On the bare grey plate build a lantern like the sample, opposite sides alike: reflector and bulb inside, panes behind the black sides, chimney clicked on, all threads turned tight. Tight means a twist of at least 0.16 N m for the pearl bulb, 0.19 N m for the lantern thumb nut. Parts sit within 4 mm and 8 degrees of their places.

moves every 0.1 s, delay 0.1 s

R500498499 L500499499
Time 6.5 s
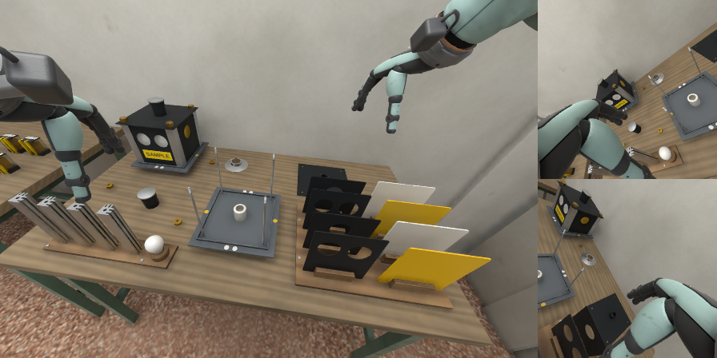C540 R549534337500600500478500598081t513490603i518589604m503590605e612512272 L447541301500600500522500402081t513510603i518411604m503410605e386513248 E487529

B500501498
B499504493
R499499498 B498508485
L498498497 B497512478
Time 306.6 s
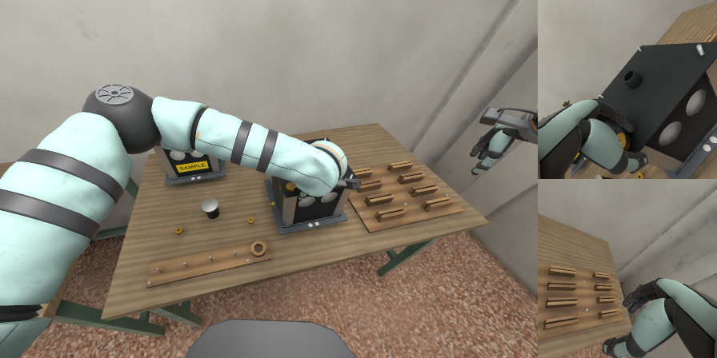C548 R608570325500600500561500579050t513508605i518570605m503571605e629527239 L520601331500600500513500401034t513483605i517439605m503433606e450537310 E502542

L494498482m500508498
L486498487m499507498
L481500492m499505499
L479500497m499502500
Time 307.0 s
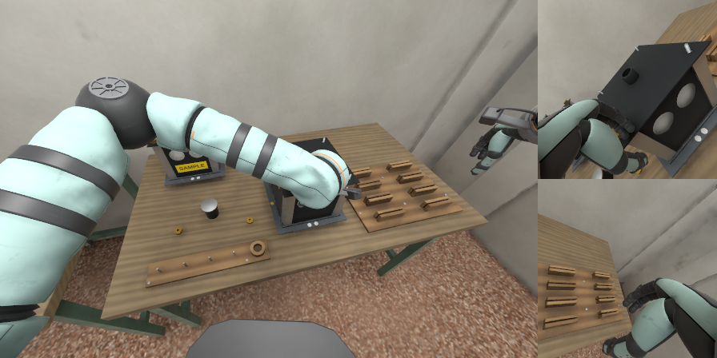C547 R608570325499600500561500579050t513508605i518570605m503571605e628527240 L517600326500600501512501401030t513483605i517439605m504442604e449534310 E502542

L480501500m499499501
L483501506m499497501
L487500511i500496501m500496501
L495500514
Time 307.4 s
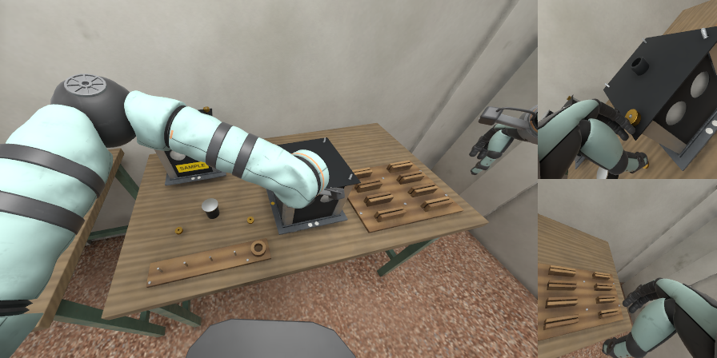C547 R608569325500600500561500579050t513508605i518570605m503571605e629527240 L510601327500600501512500401028t513483605i517443604m503441604e443534311 E502542

L504500515i501494502
L511499511i501494501
L516499507i502494501
L511499506
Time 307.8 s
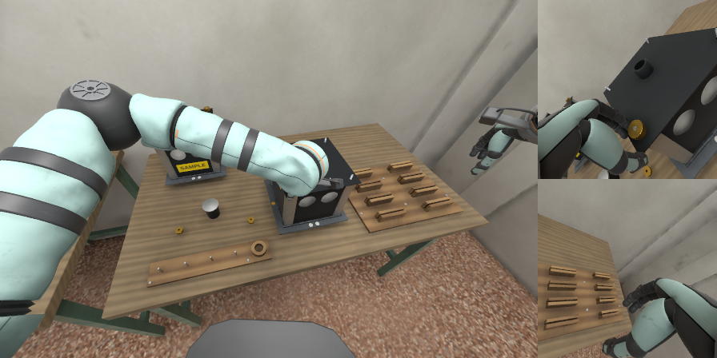C548 R608569325500600500561500579050t513508605i518570605m503571605e630527239 L513601332500600500513500401033t513483605i517435606m504439605e444536311 E502542

L502499507i501501499
L497499504i500503499
Li499503499
hold
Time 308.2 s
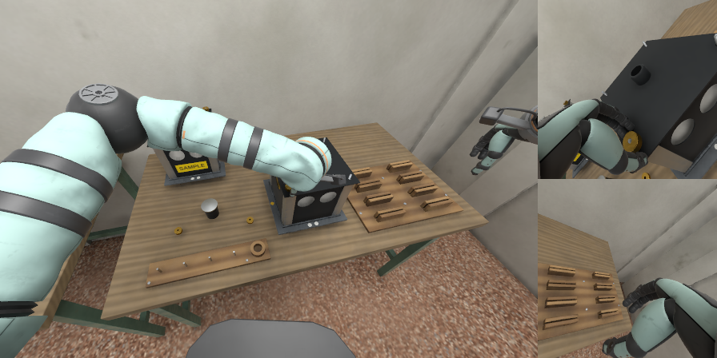C548 R608570325500600500561500579050t513508605i518570605m503571605e629527239 L514601335500600500513500401033t513483605i518436605m504439605e444537311 E502542

hold
Lt500497500i500502500m500502500
Lt500495500i500504500m500505500
Lt500495500i500504500
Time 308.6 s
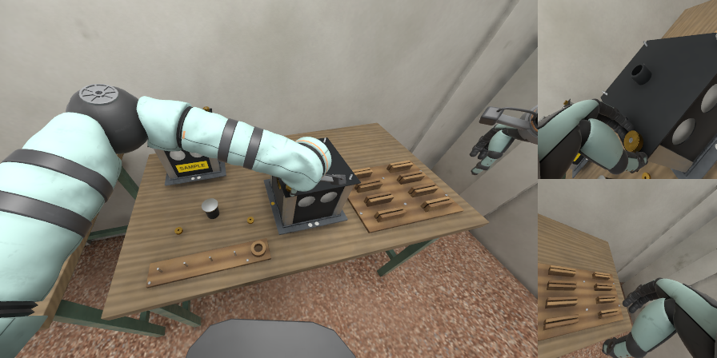C548 R608570325500600500561500579050t513508605i518570605m503571605e629527239 L514601335500600500513500401030t513482605i518439605m504440605e444537311 E502542

Lt500495500i500504500m500505500
Lt500495500i500504500m500505500
Lt500496500i500504500m500505500
Lt500501500i500504500m500505500
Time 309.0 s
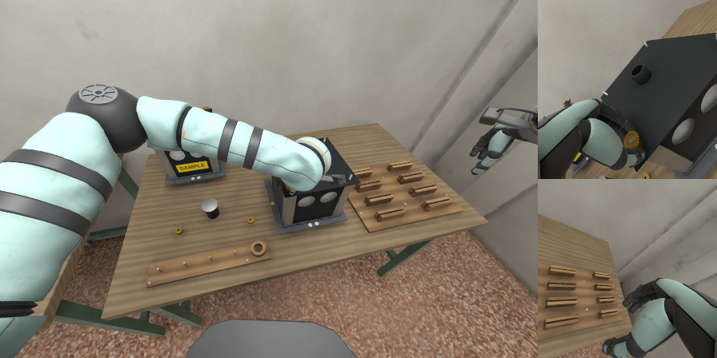C548 R608569325500600500561500579050t513508605i518570605m503571605e629527239 L514601335500600500513500401020t513476605i518443605m504446605e444537311 E502542

Lt500497499i500501500m500500499
Lt500494498i500502499m500500499
Li500501499
Lt500494499i500503500m500502500
Li500503500
hold
